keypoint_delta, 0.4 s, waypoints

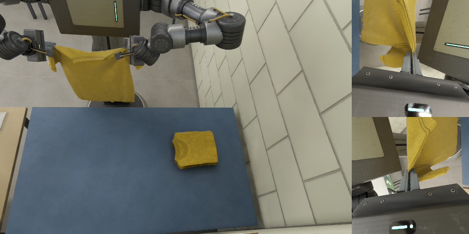R -386 793 693, 26 68 68, 5 70 -71, 3. L -78 794 716, -35 68 64, -6 -70 71, 3. Base. Camera 2075, 13 88 45, 99 -15 0

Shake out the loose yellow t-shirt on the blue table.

R498509519499485511500494507 L500509519498485511498494507 B500500500
